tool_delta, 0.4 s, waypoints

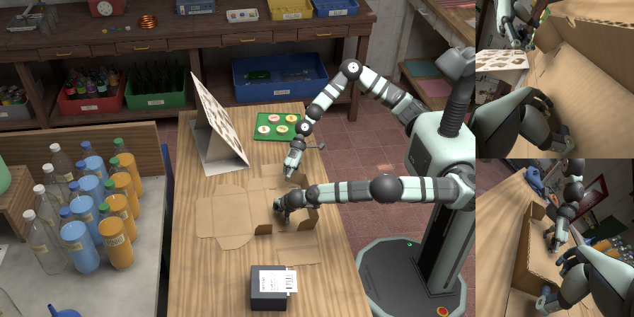R 155 1192 1244, -10 98 -19, -48 -21 -85, 28, tips 14 10 91, 13 65 92, 5 37 62, -8 34 55. L 105 1248 1098, -13 99 -7, 32 -3 -95, 26, tips 15 -12 90, 14 -65 90, 5 -37 63, -9 -34 55. Base. Camera 2069, -3 65 76, 100 5 0

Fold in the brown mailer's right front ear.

R502514502500501495499t500501499i500501500m500500500r500500500 L504502520497501500507t502500500i497487506r500500500 B500500500
